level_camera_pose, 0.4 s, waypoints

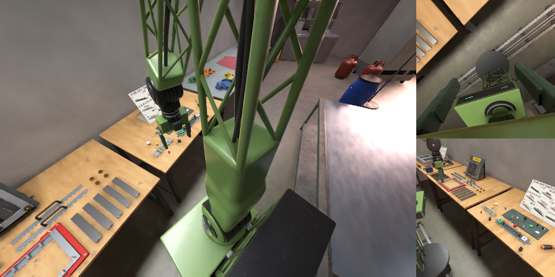R -135 456 411, 0 100 0, 80 0 60, 104. Base. Camera 864, 0 74 68, 100 0 0
R466614353500600500580500560104 B500500500

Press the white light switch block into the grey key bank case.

R466639353
